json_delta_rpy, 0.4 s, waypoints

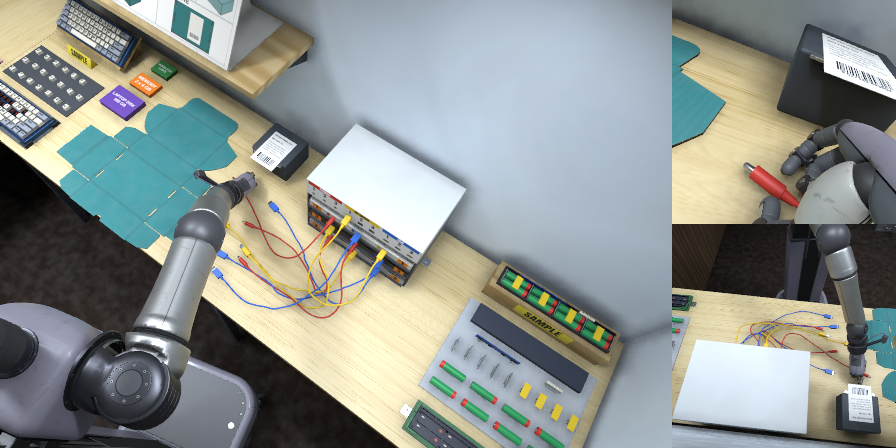R 649 29 -2, 22 41 -88, 88 -48 0, 13, tips 15 21 90, 15 56 91, 6 37 60, -8 35 53. Base. Camera 81 -424 1130, 44 12 -89, 36 -93 5

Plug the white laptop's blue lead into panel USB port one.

{"arm": {"position": {"x": -3.2, "y": -0.2, "z": 20.2}, "grip": 0.03, "thumb": {"thumb_x": 0.4, "thumb_y": 8.8, "thumb_z": -2.4}, "index": {"index_x": 1.0, "index_y": -8.1, "index_z": -3.0}, "middle": {"middle_x": 0.0, "middle_y": -0.6, "middle_z": -1.1}, "ring": {"ring_x": 0.0, "ring_y": -0.2, "ring_z": -0.4}}, "base": {"forward": 0.0, "left": 0.1, "turn_left": 0.0}}
